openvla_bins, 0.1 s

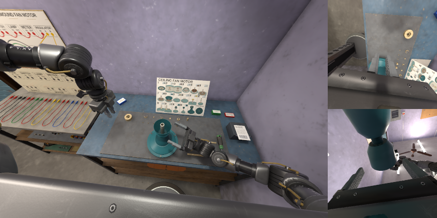R 54 132 615, -89 -46 -1, -36 71 -60, 110. L -278 24 574, 1 64 77, 27 -74 62, 19. Base. Head 6 50. Camera 777, 0 -64 -77

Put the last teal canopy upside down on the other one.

142 131 124 128 128 128 254 128 128 128 128 128 128 44 128 128 128 128 128
